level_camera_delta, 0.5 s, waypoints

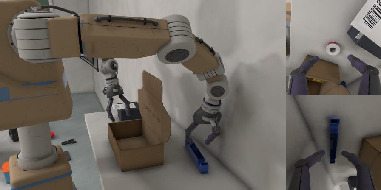R 198 424 828, -12 95 30, -99 -9 -12, 44, tips 0 -30 146, 0 30 147. L -110 437 1115, 21 96 -20, 67 1 74, 77, tips 0 47 146, 0 -47 146. Base. Camera 509, 0 29 96, 100 1 0

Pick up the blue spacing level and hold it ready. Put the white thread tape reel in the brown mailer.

R499508500500499500490t500505500i500495500 L500508499500500500489t500494500i500505500 B500500500
